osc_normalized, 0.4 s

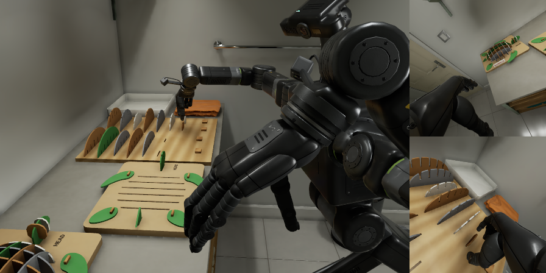R 426 -617 889, 6 2 -100, 15 -99 -1, 35, tips 15 12 124, 15 81 125, 7 44 74, -10 40 66, -21 39 60. L 377 471 1110, 0 0 -100, -100 0 0, 96, tips 15 12 123, 21 -106 124, 4 -106 125, -13 -107 122, -28 -104 102. Base. Camera 454 799 1362, -9 -92 -38, -100 10 -1

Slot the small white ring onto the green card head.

[-0.107, -0.498, -0.038, -0.035, 0.073, -0.401, 0.27, 0.000, 0.000, 0.000, 0.000, 0.000, 0.000, 0.000, 0.000, 0.000, 0.000, 0.000, 0.000, 0.000, 0.000, 0.000, 0.001, -0.002, 0.001, 0.000, 0.000, 0.000, -1.00, 0.000, 0.000, 0.000, 0.000, 0.000, 0.000, 0.000, 0.000, 0.000, 0.000, 0.000, 0.000, 0.000, 0.000, 0.000, 0.000, 0.000, 0.000]
